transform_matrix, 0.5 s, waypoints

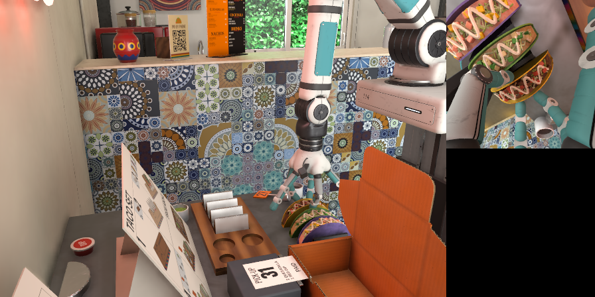R 378 35 901, 0 0 -100, -1 -100 0, 43, tips 0 -30 146, 113 -37 129, 17 24 147, -17 24 147, -112 -36 130. Base. Camera 819 860 1360, -23 -92 -32, -97 25 -2
matrix: 1.000 -0.009 0.000 0.378 -0.009 -1.000 0.001 0.035 0.000 -0.001 -1.000 0.901; gripper: 0.043; thumb: 0.000 -0.030 0.146; index: 0.113 -0.037 0.129; middle: 0.017 0.024 0.147; ring: -0.017 0.024 0.147; little: -0.112 -0.036 0.130
base: 0.000 0.000 0.000

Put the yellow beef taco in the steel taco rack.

matrix: 1.000 -0.009 0.000 0.378 -0.009 -1.000 0.001 0.034 0.000 -0.001 -1.000 0.900; gripper: 0.023; thumb: 0.000 -0.026 0.146; index: 0.112 -0.036 0.130; middle: 0.015 0.021 0.146; ring: -0.015 0.020 0.146; little: -0.113 -0.037 0.129
